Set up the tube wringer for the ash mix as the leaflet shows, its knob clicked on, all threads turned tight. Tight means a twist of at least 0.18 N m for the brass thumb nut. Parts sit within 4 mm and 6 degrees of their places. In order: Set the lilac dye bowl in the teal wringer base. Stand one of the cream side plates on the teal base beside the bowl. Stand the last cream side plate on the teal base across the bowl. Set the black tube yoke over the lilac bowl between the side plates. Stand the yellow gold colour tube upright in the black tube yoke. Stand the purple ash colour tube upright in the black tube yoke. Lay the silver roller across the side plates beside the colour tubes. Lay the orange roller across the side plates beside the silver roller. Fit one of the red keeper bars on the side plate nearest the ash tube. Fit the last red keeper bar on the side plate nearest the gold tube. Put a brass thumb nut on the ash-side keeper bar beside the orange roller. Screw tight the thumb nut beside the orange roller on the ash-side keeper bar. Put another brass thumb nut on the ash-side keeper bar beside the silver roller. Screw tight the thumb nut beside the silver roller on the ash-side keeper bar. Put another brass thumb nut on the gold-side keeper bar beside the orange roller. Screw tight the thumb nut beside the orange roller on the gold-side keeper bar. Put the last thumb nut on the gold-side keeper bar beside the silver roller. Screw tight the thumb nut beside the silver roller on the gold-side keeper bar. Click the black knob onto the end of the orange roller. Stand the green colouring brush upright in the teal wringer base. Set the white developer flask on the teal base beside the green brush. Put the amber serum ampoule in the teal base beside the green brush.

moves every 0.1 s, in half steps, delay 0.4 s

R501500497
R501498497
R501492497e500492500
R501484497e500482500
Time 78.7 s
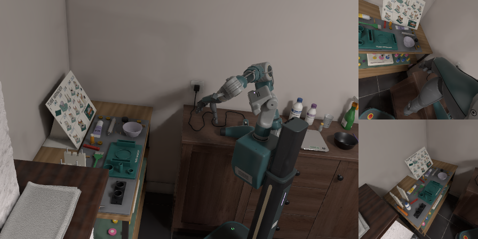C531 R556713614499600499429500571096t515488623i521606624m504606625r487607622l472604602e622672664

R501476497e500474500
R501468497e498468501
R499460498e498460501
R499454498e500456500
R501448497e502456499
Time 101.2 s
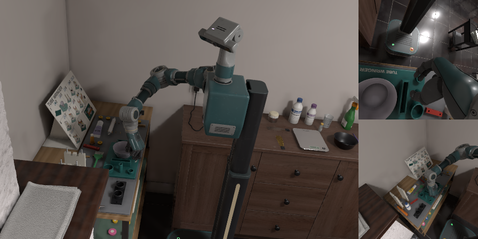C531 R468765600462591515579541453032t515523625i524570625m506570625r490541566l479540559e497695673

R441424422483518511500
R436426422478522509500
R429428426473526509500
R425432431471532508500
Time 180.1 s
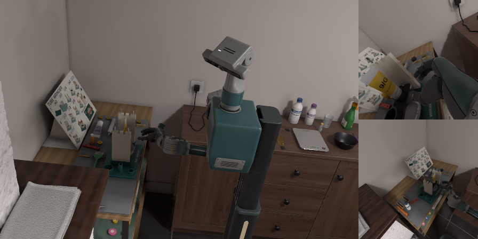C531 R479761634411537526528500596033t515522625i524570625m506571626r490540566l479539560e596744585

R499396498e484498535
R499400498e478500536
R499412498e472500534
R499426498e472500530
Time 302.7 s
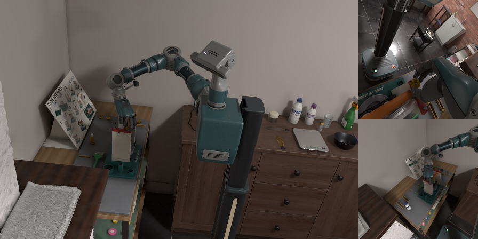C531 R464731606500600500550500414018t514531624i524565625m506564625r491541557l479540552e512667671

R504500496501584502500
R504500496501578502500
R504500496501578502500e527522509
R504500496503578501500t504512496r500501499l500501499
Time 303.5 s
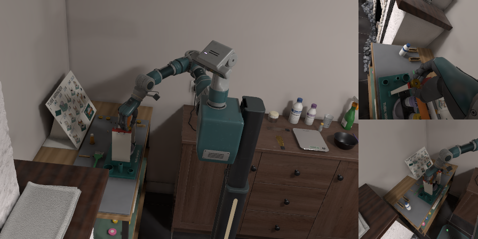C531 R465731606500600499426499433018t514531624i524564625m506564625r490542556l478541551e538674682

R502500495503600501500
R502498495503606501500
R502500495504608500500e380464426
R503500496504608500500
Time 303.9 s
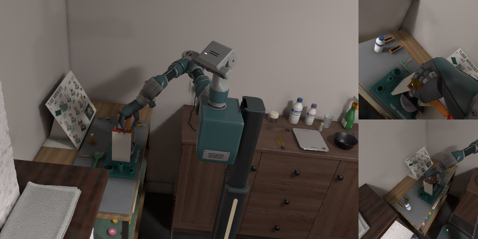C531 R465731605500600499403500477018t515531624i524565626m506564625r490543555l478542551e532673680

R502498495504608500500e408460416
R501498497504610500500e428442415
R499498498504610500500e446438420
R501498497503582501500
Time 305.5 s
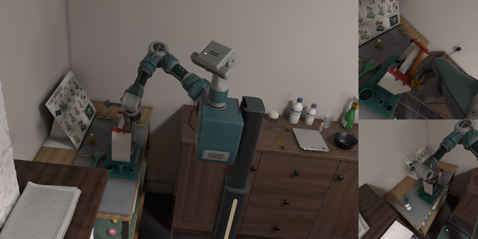C531 R465732605500600500495500600021t515530625i524566626m506565626r490543555l478542551e492656650

R504498500500400500500m500502500
R504498498500400500500r500499502l500499501
R504500498500400500500t500499501r500498506l501498505e608560585
R504500498500400500500r500499505l500498504
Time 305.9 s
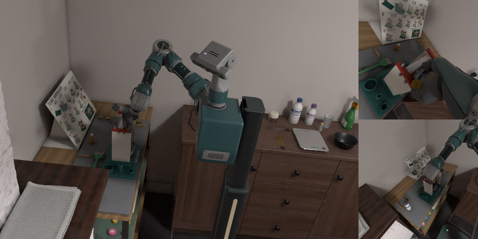C531 R464732605500600500451500587026t515527624i524568625m506568625r490543555l478542551e498655656

R502500499500400500500r500499507l501498506
R500498500498406501500
R500498500497414499500r500499504l501500504
R499498498497440499500r500500502
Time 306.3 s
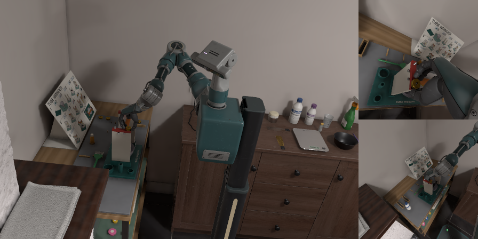C531 R465731605500600500405500533029t515525624i524570625m506570625r490541558l478541552e516662672

R499498498498474501500l500500501
hold
hold
hold
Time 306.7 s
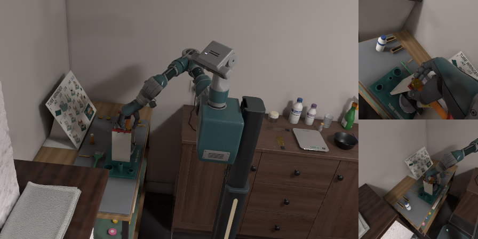C531 R465731605500600501406500466030t515525625i524570625m506570625r490540565l479539558e535672681

hold
hold
R504500498
hold
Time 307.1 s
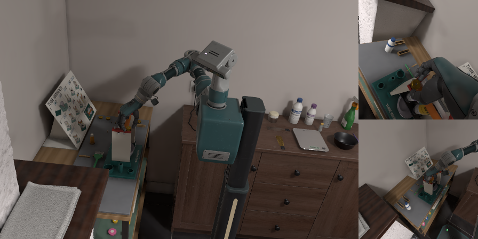C531 R465731605499600500411499455030t515525625i524570625m506570625r490540566l478539559e537673681

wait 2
Rt500504500i500496500m500497500
R502500499t500506500i500495500m500496500
R502500499500502500500i500495500m500496500
R501500497500504500500t500505500i500495500m500496500
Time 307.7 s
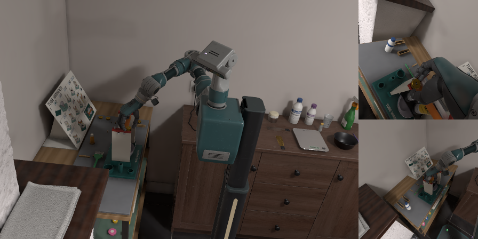C531 R465731605499600500410499456030t515525625i524570625m506570625r490540566l478539559e537673682

R503500496500504500500t501500500i500499500m500495500
R503500496500506500500t501513496i499494498m500495498r500500499l501500499
R504500498500510500500t503526490i498487496m499490495r500500497l501500497
R503500496500512500500t503528488i498486495m499489494
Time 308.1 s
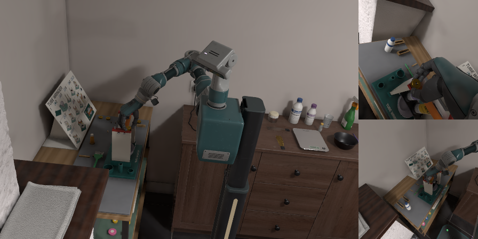C531 R465731606499600500410499456021t515529625i524566626m506566625r490540566l478539559e537674682

R503498496500520500500t504524491i498488496r500500497l501500497
R501498497501528502500t504524491i498487495m500488495r500500497l501501498
R501498497501532502500l501501498
R501498497502532499500i498488496r500500497l500500498
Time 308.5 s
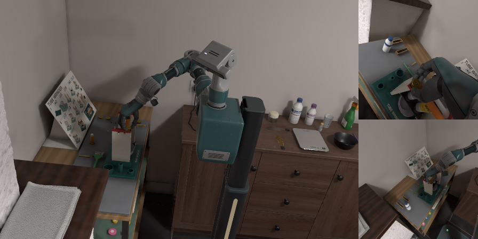C531 R465731605499600499408499461017t514532624i524564625m506565625r490540564l479539558e536673681

R501498497502534499500t506526490i497487496m499487495l500500498
R503498496500532500500t507530487i497486495m499485494r500501497l500500498
R503498496501524502500t508533485i496484494m499484493l500501498
R502498499500516500500t509534484i497483493m500483492
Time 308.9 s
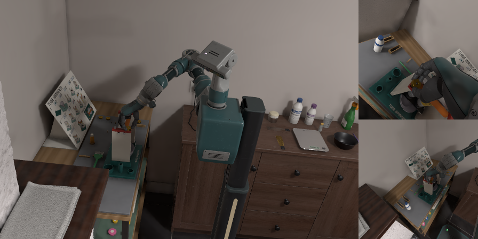C531 R465731605499600499402499480017t512532624i525563625m506565625r490540561l479540555e534672681

R502498499500512500500r499501499l500501499
R501498497500512500500l500501499
R503498496502512499500
R503498496502512499500t509534484m498482492r500501499
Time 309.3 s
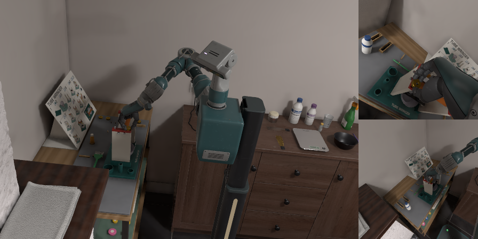C531 R465731605499600500400499500016t512532624i524563625m506565625r490541558l479540552e528670679

R503498496500510500500
R503498496501510502500
R502498499501512502500t511534484r500501499
R501498497500512500500
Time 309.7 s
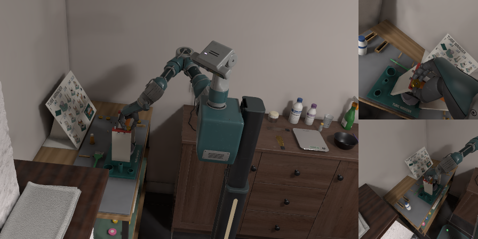C531 R465731605500600500400500508016t512532624i526562625m508565625r490542557l478541551e526669678

R503498496500498500500
hold
hold
hold
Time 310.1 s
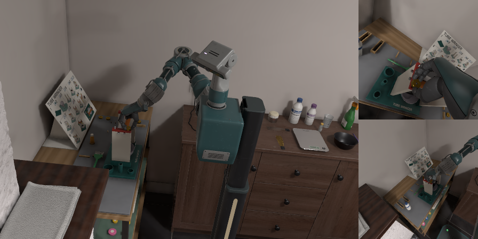C531 R465732605499600500401499516016t513532624i526562625m507565625r490543556l478542551e523668677

hold
Rt509528488i496486495m498486494
Rt503511497i498495499m499494498
Rt500499500i500501500m501500500
Rt500499500m501501500
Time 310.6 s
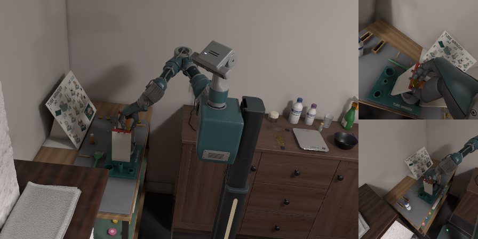C531 R465731605499600500401499513016t514532624i525562625m506565625r490543556l478542551e523669677

R502500499t501499500i501501500m501502500
Rt501499500i500502500m500502500
Rt501495500i500505500m500505500r500499501l500500501
Rt501490500i499509500m499507500r500498504l500499503
Rt501493500i499506500m499504500
Ri498502500m499500500r500499506l501498505
R503496496t501500500r500499505l500500503
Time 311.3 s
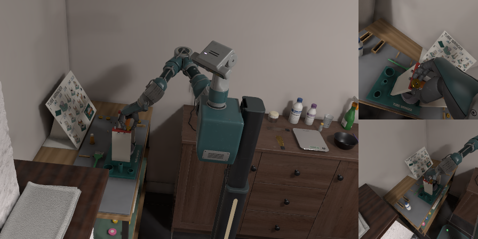C531 R465731605499600500401499514022t513529624i526565625m508568625r490543556l478542551e523669677

R503480496m500499500r500499504l500500503
R498462501r500500502l500500502
R476460523500496496500r500500502
R448470549500488491500r500500502l501500501
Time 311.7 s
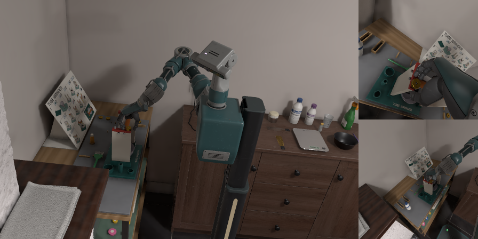C531 R465732605499600500401499514036t514521624i525572625m506573625r490541560l478540554e523669677

R427488573499484485500l501500501
R415500585498482483500
R412516592495480482500l500499501e497502499
R414528592491482482500
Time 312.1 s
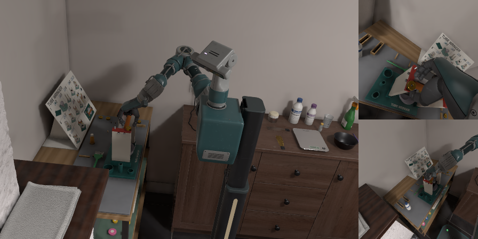C531 R463726607500600500401500513035t515522624i524571625m506572625r490540565l478540558e526668677

R424542594487486482500
R435554598484488481500
R456560603484490486500
R476560608484492490500
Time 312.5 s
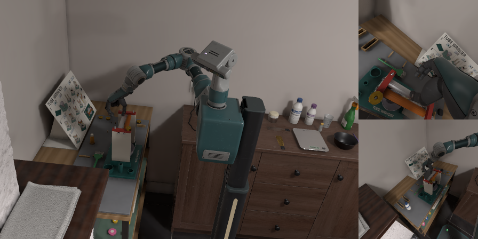C531 R447725624513599498401513500035t515522624i524571625m506572625r490540566l479539559e528669679

R503560613484496495500
R523560612484500499500e513530509
R535560610485502501500
R539558608487502502500
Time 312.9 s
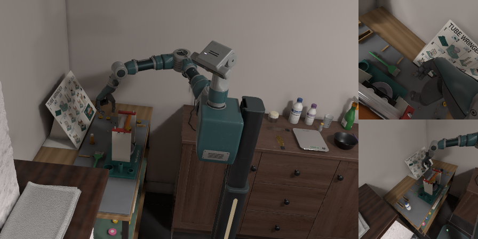C531 R433736645526596489404525488035t515522624i524571625m506572625r490540566l478539559e522672677

R546558604494504505500
R555558600502506508500
R569556593512512514500
R579554586518516518500
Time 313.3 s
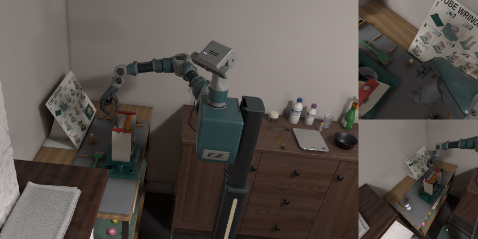C531 R436749668528593477405525484035t515522624i524571625m506572625r490540566l478539559e524679678

R583552577524518521500
R582548569526518520500
R571542556523516520500
R560536548520514517500
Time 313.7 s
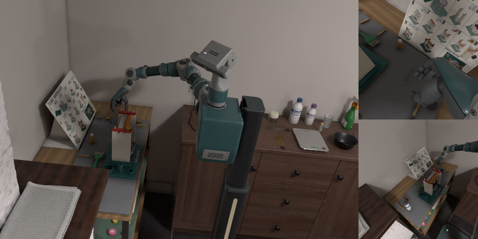C531 R446761690522595476403520489035t515522624i524571625m506572625r490540566l478539559e533685681

R548528536518510513500
R535520525513508509500
R522510512507504505500
hold
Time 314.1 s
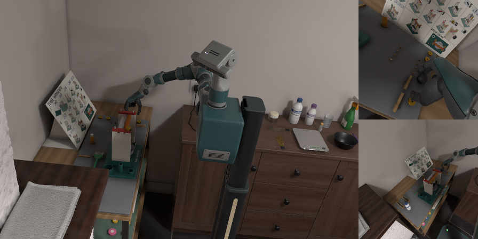C531 R462772706505599491400506504035t515522624i524571625m506572625r490540566l478539559e551686684

hold
hold
R500496496
hold
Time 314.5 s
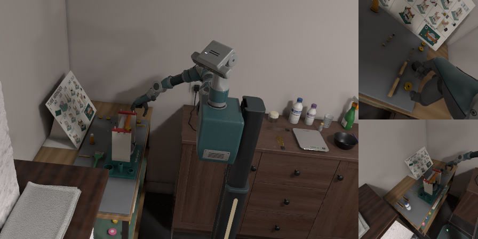C531 R469777713498600500401498510035t515522624i524571625m506572625r490540566l478539559e558685684

R499494494
R498492492
R499494494
hold
hold
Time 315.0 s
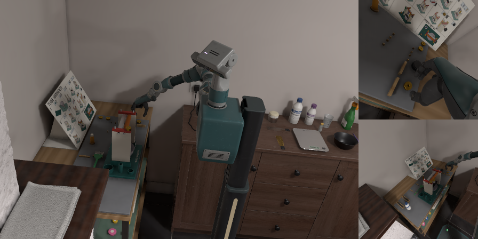C531 R469777713498600500401498510035t515522624i524571625m506572625r490540566l478539559e558685684

R503514496
R503530496
R501538497
R501538497
R502534495500500500500
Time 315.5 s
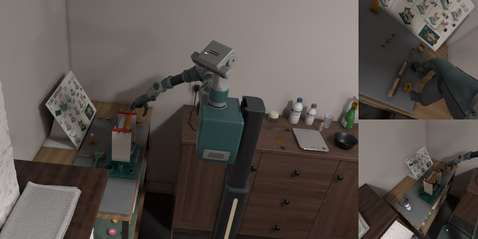C531 R469777712498600500401498510035t515522624i524571625m506572625r490540566l478539559e558685684

R502526495
R500512496
hold
hold
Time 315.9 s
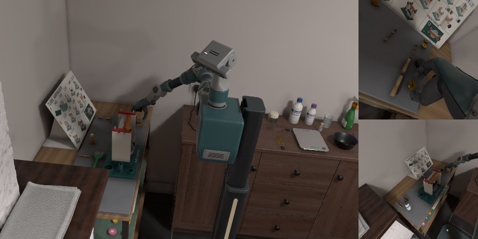C531 R469785713498600500401498510035t515522624i524571625m506572625r490540566l478539559e553687684

R503496496
hold
hold
hold
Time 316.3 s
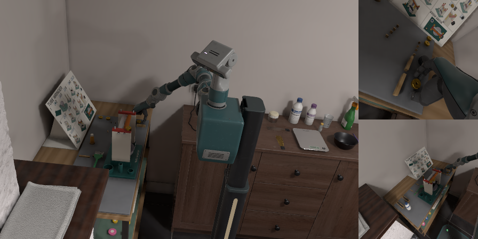C531 R468789712498600500401498510035t515522624i524571625m506572625r490540566l478539559e550688684

hold
hold
R503494496
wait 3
Rt500505500i500496500m500495500
hold
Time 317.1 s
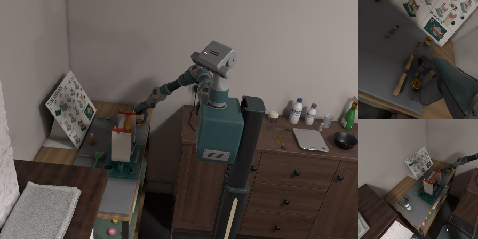C531 R469789713498600500401498510035t515522624i524571625m506572625r490540566l478539559e550688684

Ri500496500m500495500
Rt500504500i500496500m500495500
Rt500504500i500496500m500495500
Rt500504500i500495500m500495500
Rt500499500i500495500m500499500
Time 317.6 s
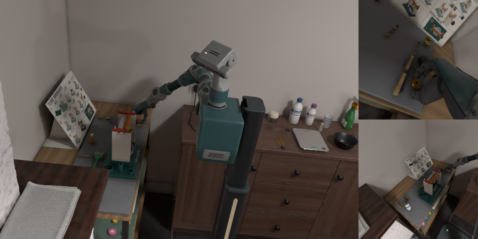C531 R469789713498600500401498510027t515526624i524568625m506567625r490540566l478539559e550688684

Rt500504499i500499499m500499499
Rt501510498i499498499m500497498r500501498l501501498
Rt501513497i499497499m500495498r500500497
R500488496t501509498i499497499m500496499r500500497l501500497
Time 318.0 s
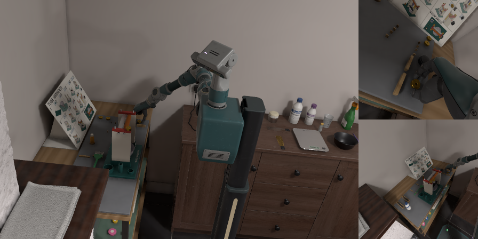C531 R469789713498600500401498510021t515528625i524564626m506563626r490540566l478539559e550688684

R500476496i499495499m499495499r500500497l500500498
R501464497t500508498r500500497l500500498
R503458496t500509498m500495498r500500497l500500498
R500464496
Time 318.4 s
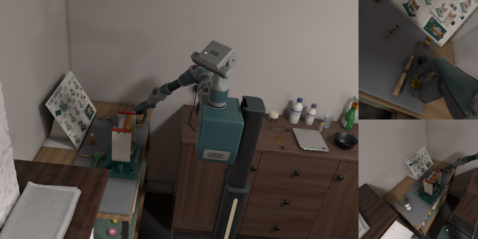C531 R469789713498600500401498510019t515530624i524564625m507563625r490540564l479540557e550688684

R500480496r500500497l500501498
R500492496t500510497l500501498
Rr500501497l500501498
Rl500501498
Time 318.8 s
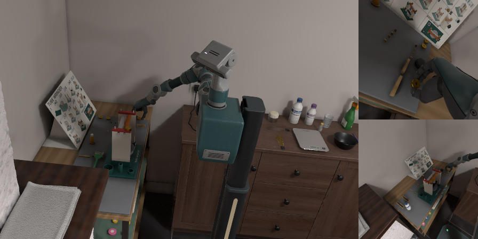C531 R469782713498600500401498510019t516529624i523564626m506563625r490540561l479540555e554686684

R501486488500496500500t500510497i500495498m500495498
R499466471500486500500t500511497r499501499l500501499
R496442453500476500500m499494498
R493424438501466497500i499495499r500502499
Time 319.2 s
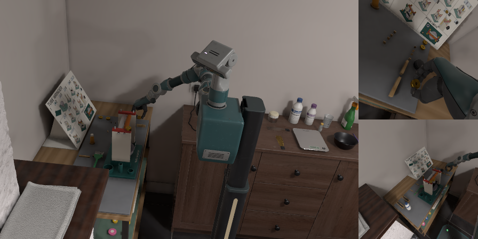C531 R468781713498600500401498510019t515529624i523564626m506563625r490541557l478541552e555686684

R490410427501458497500
R489404420501454497500t500512497i499494499
R487402417502450499500
R485404413502448499500
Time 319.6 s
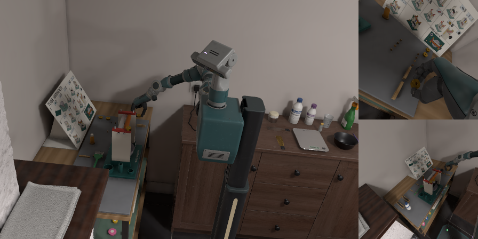C531 R468773706498600500400498498018t515530624i524564625m506563625r490542556l478542551e559685684

R484408410501446497500
R480412407501444497500
R477416402502442499500
R475420398503440501500
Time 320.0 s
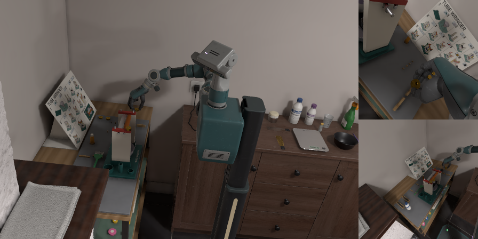C531 R466756692499600502405500469018t515530624i524563625m506563625r490543556l478542551e564683683

R476428395503440501500
R478436390502438499500
R480448385499436498500
R482460379497436499500
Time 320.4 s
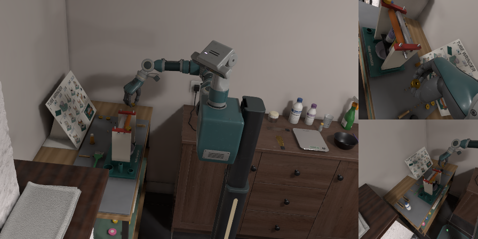C531 R462738674499600504425502434018t515530624i524563625m506563625r490543556l478542551e559683684

R481470378497436499500
R482480375496436497500
R481490378496436496500
R477500384496440496500
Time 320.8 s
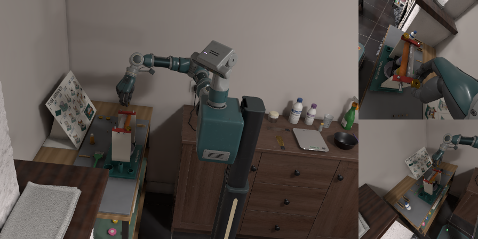C531 R456723648497600505466503406018t515530624i524563625m506563625r490543556l478542551e544683683

R479506396496448497500
R483510412496456497500
R491518437497470499500
R496528466499484498500
